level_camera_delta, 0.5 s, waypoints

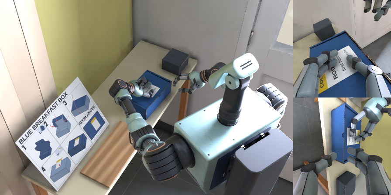R 173 1306 1267, -72 66 22, -59 -75 32, 25, tips 0 -22 146, 12 20 147, -12 20 147. L 29 1346 1293, 62 54 57, 50 29 -82, 20, tips 0 19 145, 12 -18 147, -12 -18 146. Base. Camera 2248, 1 74 67, 100 -1 0

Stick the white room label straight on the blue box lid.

R500501501500500500501t500500500i500499500m500500500 L490496485499500500501t500501501i500500500m500500500 B500500500
